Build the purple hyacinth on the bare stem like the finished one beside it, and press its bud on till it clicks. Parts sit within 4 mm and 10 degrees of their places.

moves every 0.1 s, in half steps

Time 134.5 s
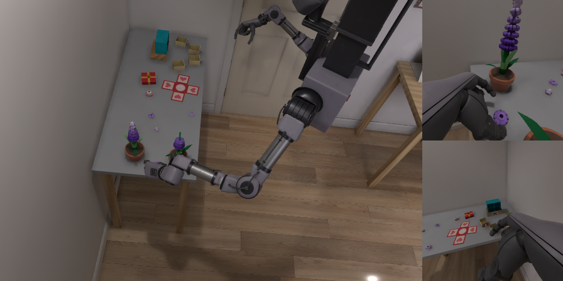C553 R577822670474577441413508549045t515505624i524587626m505544574r489540566l473537559e674809640 L475870485508576564600495493040t515491624i524416626m505457574r489460566l473462559e574815434

L500502500
hold
hold
hold
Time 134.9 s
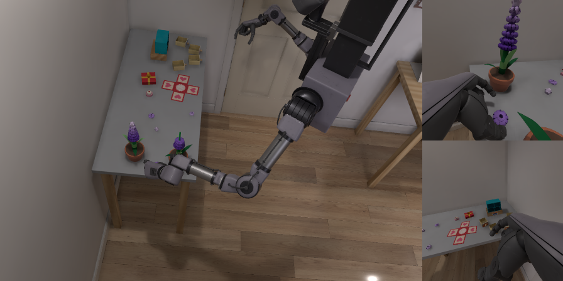C553 R578822670474577441413508549045t515505624i524587626m505544574r489540566l473537559e674809640 L475870485509577564600495493040t515491624i524416626m505457574r489460566l473462559e574815434

L502520507i500502500
L502538513500502500500t500497500i499505500
L504548520
L503542518t500497500i499505500
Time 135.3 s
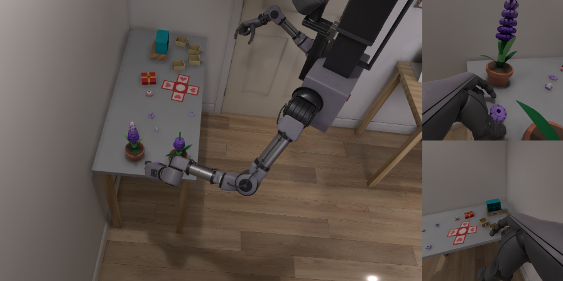C553 R578822670474577441413508549045t515505624i524587626m505544574r489540566l473537559e674809640 L476877488509576564600495492036t515489624i523421626m505457574r489460566l473462559e573818439

L501526509t500497500i499505500
L501510503t500497500i499505500
Lt500497500i499505500
Lt500496500i499505500
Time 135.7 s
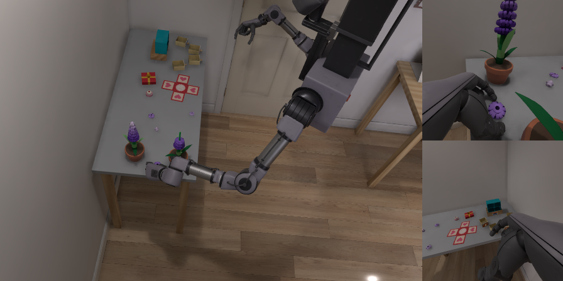C553 R578822670474577441413508549045t515505624i524587626m505544574r489540566l473537559e674809640 L476879489509577564600495492029t515486624i523427626m505457574r489460566l473462559e573819441

Lt500496500i499506500
Lt500496500i499506500
Lt500495500i499506500
Lt500498499i500503499
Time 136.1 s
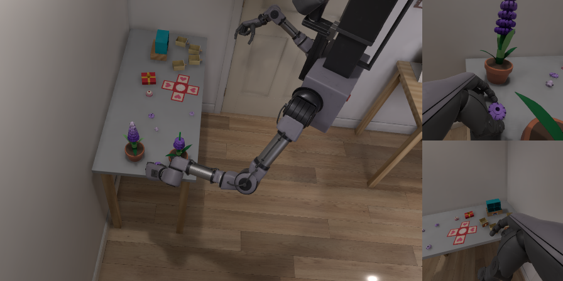C553 R578822670474577441413508549045t515505624i524587626m505544574r489540566l473537559e674809640 L476879489509577564600495492024t515483625i522432626m505457574r489460566l473462559e573819441

Lt501493499i500506498m500500499r500500498l500500499
L501498498t501489498i499510497m500500497r500500497l500500497
L499484496t501488498i499511497r500500497
L499468491500498500500t501487498i499512497m500500497r500500497l500500498
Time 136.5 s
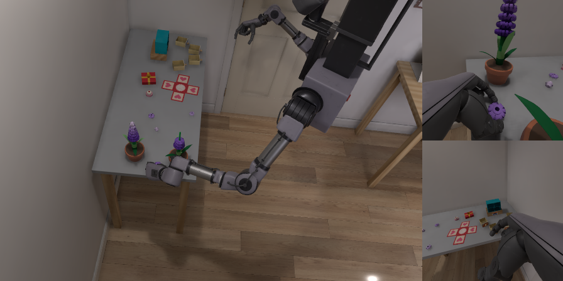C553 R578822670474577441413508549045t515505624i524587626m505544574r489540566l473537559e674809640 L476877488509577564600495492022t514481624i522433625m505457571r489460563l473462556e574819440

L498454479500492500500m500500497r500500497l500500498
L501450465501484498500m500500497r500500497l500500498
L502444459501472498500t503488499m500500497r500500497l500500498
L503440463500464500500
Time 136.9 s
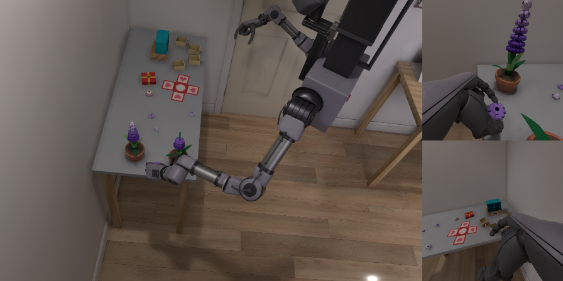C553 R577822670474577441413508549045t515505624i524587626m505544574r489540566l473537559e674809640 L476867481500577564600494507022t514481624i522433626m505457567r489460559l473462554e577814430

L504436472500462500500m500500497r500499497l500499498
L504434480500462500500
L504430489502460501500
L503428497502458501500t502488498m500499498r500499499l500499499
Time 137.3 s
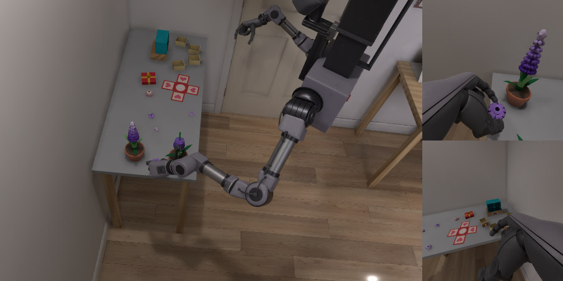C553 R578822670474577441413508549045t515505624i524587626m505544574r489540566l473537559e674809640 L476853477483577561594494534022t515481625i522433626m505457565r488459557l473461552e582808421

L506426506502458501500
L507422513502458501500
L510418522503460499500
L513414533501460498500
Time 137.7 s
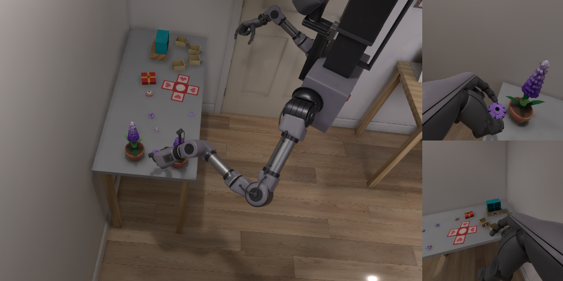C553 R578822670474577441413508549045t515505624i524587626m505544574r489540566l473537559e674809640 L477839479467577556582494557022t515481625i522433626m505456563r488458556l472461552e581806420

L522412544501460498500
L531408556500460500500
L546412562500466500500
L558426564501472498500
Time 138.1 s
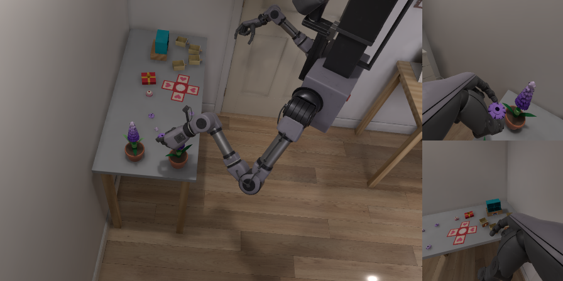C553 R577822670474577441413508549045t515505624i524587626m505544574r489540566l473537559e674809640 L484818490452576544562494578022t515481625i522433626m505456563r488458556l472461552e579823443

L574448550501480496500
L585470537501488496500
L576492517
L557508505
